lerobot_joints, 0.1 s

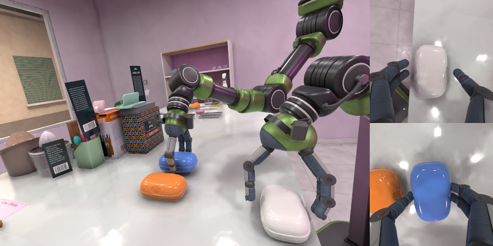R joints 0 44 70 24 -82 137, 761 -183 36, 6 -6 -100, -70 -71 0, 66, tips 0 -41 145, 12 42 147, -12 42 147. L joints -16 22 103 5 -74 141, 674 87 39, 37 22 -90, 67 -73 10, 88, tips 0 53 146, 12 -52 146, -12 -52 146. Torso joints 559. Camera 923 284 264, -37 -90 -23, -90 41 -12
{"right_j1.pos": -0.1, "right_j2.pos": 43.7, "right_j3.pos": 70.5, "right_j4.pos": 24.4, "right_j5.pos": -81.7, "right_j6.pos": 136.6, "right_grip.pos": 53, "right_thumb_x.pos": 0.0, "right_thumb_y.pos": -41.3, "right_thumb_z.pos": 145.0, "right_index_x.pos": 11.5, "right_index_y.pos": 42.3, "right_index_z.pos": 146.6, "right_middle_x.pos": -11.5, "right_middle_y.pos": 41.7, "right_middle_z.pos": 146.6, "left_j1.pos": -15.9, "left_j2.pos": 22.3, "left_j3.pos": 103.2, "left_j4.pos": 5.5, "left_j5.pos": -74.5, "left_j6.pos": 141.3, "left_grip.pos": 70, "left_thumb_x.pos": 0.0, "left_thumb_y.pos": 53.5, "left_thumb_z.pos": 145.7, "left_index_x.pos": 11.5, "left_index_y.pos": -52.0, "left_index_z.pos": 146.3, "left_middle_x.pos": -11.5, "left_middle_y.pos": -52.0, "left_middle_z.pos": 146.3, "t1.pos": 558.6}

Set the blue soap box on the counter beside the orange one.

{"right_j1.pos": -0.1, "right_j2.pos": 42.9, "right_j3.pos": 69.3, "right_j4.pos": 24.6, "right_j5.pos": -79.7, "right_j6.pos": 135.7, "right_grip.pos": 41, "right_thumb_x.pos": 0.0, "right_thumb_y.pos": -29.6, "right_thumb_z.pos": 143.5, "right_index_x.pos": 11.5, "right_index_y.pos": 31.8, "right_index_z.pos": 145.7, "right_middle_x.pos": -11.5, "right_middle_y.pos": 32.2, "right_middle_z.pos": 145.7, "left_j1.pos": -16.0, "left_j2.pos": 21.8, "left_j3.pos": 102.5, "left_j4.pos": 5.4, "left_j5.pos": -73.3, "left_j6.pos": 141.3, "left_grip.pos": 70, "left_thumb_x.pos": 0.0, "left_thumb_y.pos": 54.0, "left_thumb_z.pos": 145.1, "left_index_x.pos": 11.5, "left_index_y.pos": -52.3, "left_index_z.pos": 146.3, "left_middle_x.pos": -11.5, "left_middle_y.pos": -52.3, "left_middle_z.pos": 146.3, "t1.pos": 558.7}
